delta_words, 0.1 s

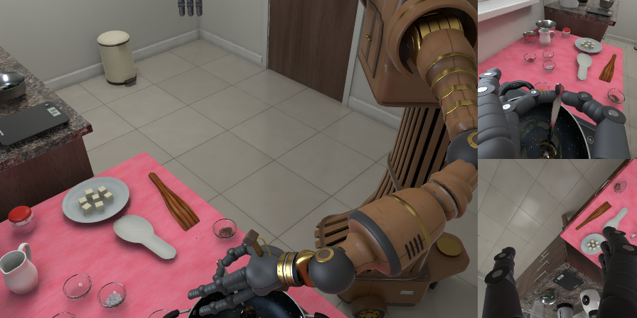R -129 393 1185, 0 100 0, -4 0 -100, 126, tips 0 -75 145, 23 74 147, 0 74 147, -23 74 147. L -46 688 513, -83 44 36, 40 1 92, 6, tips 0 14 129, 23 -86 141, 0 -9 131, -23 -85 142. Camera 921, -1 63 78, 100 1 0

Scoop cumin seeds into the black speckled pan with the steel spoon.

R right 0 L right 2 up 2 tipaway 1 tipleft 1 close 6t500498499i500500499m500507495r500500500
